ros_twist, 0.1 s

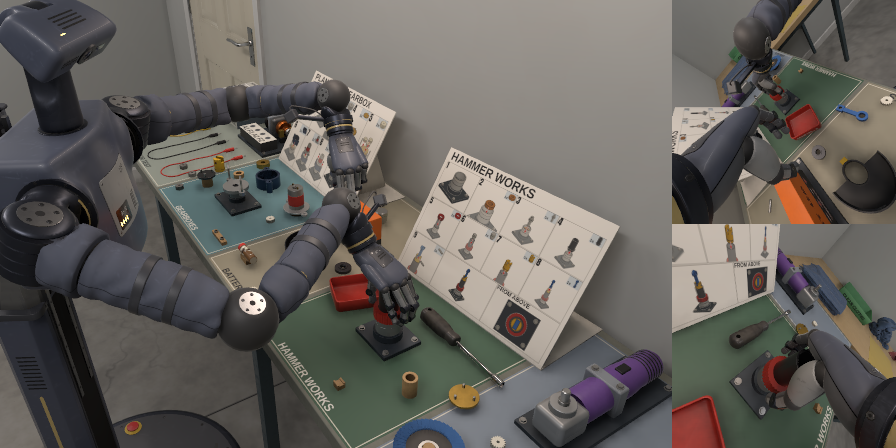R 617 -64 81, 1 0 -100, 77 -64 1, 68, tips 15 5 124, 21 89 125, 4 89 125, -12 88 122, -27 87 110. L 530 190 184, 0 0 -100, -25 97 0, 47, tips 15 -16 124, 23 -78 125, 6 -77 125, -10 -41 66, -22 -39 60. Base. Camera 508 -972 836, 1 85 -53, 100 -2 -2

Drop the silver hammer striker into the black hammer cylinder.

right_twist: {linear: {x: 0.000, y: 0.000, z: 0.000}, angular: {x: 0.00, y: 0.00, z: 0.00}}
right_gripper: {position: 0.068}
right_thumb: {thumb_x: 0.000, thumb_y: 0.000, thumb_z: 0.000}
right_index: {index_x: 0.000, index_y: 0.000, index_z: 0.000}
right_middle: {middle_x: 0.000, middle_y: 0.000, middle_z: 0.000}
right_ring: {ring_x: 0.000, ring_y: 0.000, ring_z: 0.000}
right_little: {little_x: 0.000, little_y: 0.000, little_z: 0.000}
left_twist: {linear: {x: 0.049, y: 0.083, z: -0.012}, angular: {x: 0.00, y: 0.00, z: 0.44}}
left_gripper: {position: 0.046}
left_thumb: {thumb_x: 0.000, thumb_y: -0.015, thumb_z: 0.000}
left_index: {index_x: 0.000, index_y: 0.000, index_z: 0.000}
left_middle: {middle_x: 0.000, middle_y: 0.000, middle_z: 0.000}
left_ring: {ring_x: 0.000, ring_y: 0.000, ring_z: 0.000}
left_little: {little_x: 0.000, little_y: 0.000, little_z: 0.000}
cmd_vel: {linear: {x: 0.000, y: 0.000}, angular: {z: 0.00}}
